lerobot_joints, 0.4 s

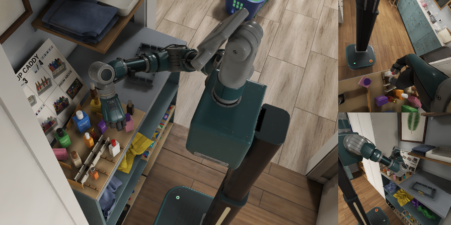R joints 43 28 -51 102 83 -101 -74, 406 -25 169, 6 -6 -100, -71 69 -9, 15, tips 15 32 124, 24 62 125, 6 62 125, -10 40 67, -22 39 59. Torso joints 867. Base. Camera 42 571 1321, 15 -52 -84, -93 -36 6
{"j1.pos": 43.1, "j2.pos": 28.0, "j3.pos": -50.9, "j4.pos": 102.0, "j5.pos": 83.3, "j6.pos": -100.7, "j7.pos": -74.4, "grip.pos": 16, "thumb_x.pos": 15.1, "thumb_y.pos": 31.6, "thumb_z.pos": 124.5, "index_x.pos": 23.6, "index_y.pos": 62.1, "index_z.pos": 125.3, "middle_x.pos": 6.0, "middle_y.pos": 61.9, "middle_z.pos": 125.4, "ring_x.pos": -10.0, "ring_y.pos": 40.2, "ring_z.pos": 66.5, "little_x.pos": -21.6, "little_y.pos": 38.7, "little_z.pos": 59.5, "t1.pos": 866.8, "forward.pos": 0.0, "left.pos": 0.0, "turn_left.pos": 0.0}

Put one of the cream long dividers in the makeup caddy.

{"j1.pos": 57.9, "j2.pos": 14.2, "j3.pos": -68.9, "j4.pos": 84.0, "j5.pos": 88.2, "j6.pos": -101.9, "j7.pos": -95.8, "grip.pos": 16, "thumb_x.pos": 15.2, "thumb_y.pos": 31.7, "thumb_z.pos": 124.5, "index_x.pos": 23.8, "index_y.pos": 61.6, "index_z.pos": 125.4, "middle_x.pos": 6.0, "middle_y.pos": 62.1, "middle_z.pos": 125.5, "ring_x.pos": -10.0, "ring_y.pos": 40.2, "ring_z.pos": 65.6, "little_x.pos": -21.3, "little_y.pos": 38.7, "little_z.pos": 59.4, "t1.pos": 867.0, "forward.pos": 0.0, "left.pos": 0.1, "turn_left.pos": 0.0}
